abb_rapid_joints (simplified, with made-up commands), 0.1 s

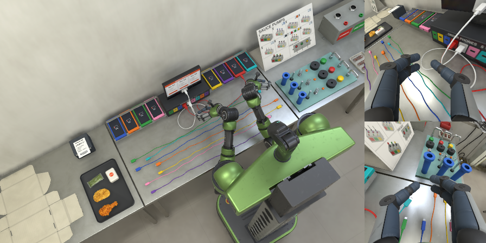R joints -7 16 122 -37 -94 127, 544 -352 916, 1 -86 -52, -93 -19 30, 20, tips 0 -20 145, 12 18 146, -12 18 146. L joints -34 16 116 -34 -88 125, 580 100 892, 47 73 -50, 67 -66 -34, 21, tips 0 20 146, 12 -18 147, -12 -18 146. Torso joints 434. Base. Camera -211 459 2608, 42 -13 -90, -48 -87 -10
T_ROB_R: MoveAbsJ [-6.8,15.9,121.9,-37.1,-94.4,127.3], v10, fine, tool0;
T_ROB_R: g_MoveTo 20.3;
T_ROB_R: Set_thumb [0.0,-19.5,145.1];
T_ROB_R: Set_index [11.5,17.5,146.3];
T_ROB_R: Set_middle [-11.5,18.2,146.5];
T_ROB_L: MoveAbsJ [-34.4,16.0,116.3,-33.8,-88.5,125.1], v10, fine, tool0;
T_ROB_L: g_MoveTo 20.6;
T_ROB_L: Set_thumb [0.0,19.6,146.1];
T_ROB_L: Set_index [11.5,-18.5,146.7];
T_ROB_L: Set_middle [-11.5,-17.7,146.3];
Set_torso [433.5];
Set_base [0.0,0.0,0.0];

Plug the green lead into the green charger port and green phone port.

T_ROB_R: MoveAbsJ [-13.2,18.1,109.6,-45.5,-93.5,141.6], v500, fine, tool0;
T_ROB_R: g_MoveTo 20.2;
T_ROB_R: Set_thumb [0.0,-19.8,145.1];
T_ROB_R: Set_index [11.5,17.2,146.3];
T_ROB_R: Set_middle [-11.5,18.7,146.5];
T_ROB_L: MoveAbsJ [-28.2,13.3,119.9,-34.7,-89.4,125.5], v400, fine, tool0;
T_ROB_L: g_MoveTo 20.2;
T_ROB_L: Set_thumb [0.0,20.2,146.2];
T_ROB_L: Set_index [11.5,-18.4,146.8];
T_ROB_L: Set_middle [-11.5,-18.0,146.4];
Set_base [0.1,0.0,0.0];
